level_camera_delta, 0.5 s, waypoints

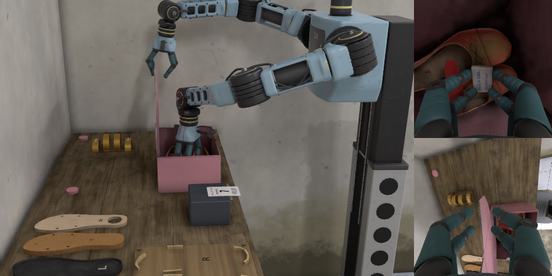R -169 366 1767, -17 98 5, 98 18 -7, 30, tips 19 -23 131, 19 23 131, -19 22 131, -19 -23 131. L -64 612 1506, -4 100 2, -35 0 -94, 32, tips 18 22 130, 19 -26 130, -19 -18 130, -19 17 130. Base. Camera 677, 0 33 94, 100 0 0

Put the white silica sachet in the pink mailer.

R500500500500500500501t500500500i500500501m500500500r500500500 L500508500500500500486t500496499i500507498m500509497r500493498 B499501500
